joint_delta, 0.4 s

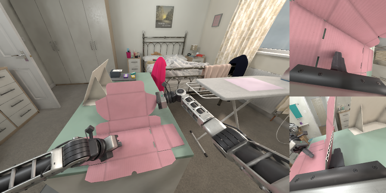R joints 51 22 -31 58 109 -73 -77, 587 -78 122, 13 96 -26, 99 -13 0, 0. L joints 41 47 -68 126 31 -60 88, 413 73 18, 51 -42 -75, 4 -86 51, 0. Torso joints 363. Base. Head -8 32. Camera 128 -13 458, 84 -12 -53, -14 -99 0

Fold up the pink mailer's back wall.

R546494463438554362436500 L497496494492505498498501 B500500500
